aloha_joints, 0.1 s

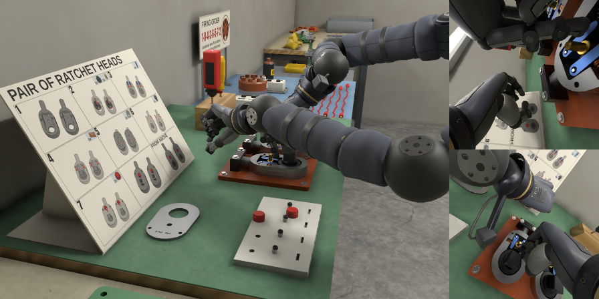R joints 70 46 -79 124 39 -89 95, 503 -141 48, 4 14 -99, 96 -29 0, 0, tips 21 44 80, 17 47 124, 6 44 74, -10 41 66, -22 39 59. L joints 66 5 -74 68 62 -26 -46, 663 -171 61, 68 -25 -69, 10 96 -26, 5, tips 18 -33 106, 18 -62 108, 7 -44 74, -10 -40 66, -22 -39 59. Torso joints 680. Base. Camera 681 778 422, -6 -93 -37, -100 6 0
[1.158, 0.089, -1.297, 1.180, 1.080, -0.451, -0.809, 0.05, 0.018, -0.033, 0.106, 0.018, -0.062, 0.108, 0.007, -0.044, 0.074, -0.010, -0.040, 0.066, -0.022, -0.039, 0.059, 1.218, 0.800, -1.387, 2.169, 0.676, -1.555, 1.662, 0.00, 0.021, 0.044, 0.080, 0.017, 0.047, 0.124, 0.006, 0.044, 0.074, -0.010, 0.041, 0.066, -0.022, 0.039, 0.059, 0.680, 0.000, 0.000, 0.000]

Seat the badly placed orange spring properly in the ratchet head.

[1.158, 0.089, -1.296, 1.180, 1.082, -0.452, -0.810, 0.05, 0.018, -0.032, 0.107, 0.018, -0.062, 0.108, 0.007, -0.044, 0.074, -0.010, -0.040, 0.066, -0.022, -0.039, 0.059, 1.213, 0.805, -1.389, 2.173, 0.670, -1.553, 1.663, 0.00, 0.021, 0.044, 0.081, 0.017, 0.048, 0.125, 0.006, 0.044, 0.074, -0.010, 0.040, 0.067, -0.022, 0.039, 0.059, 0.680, 0.000, 0.000, 0.000]
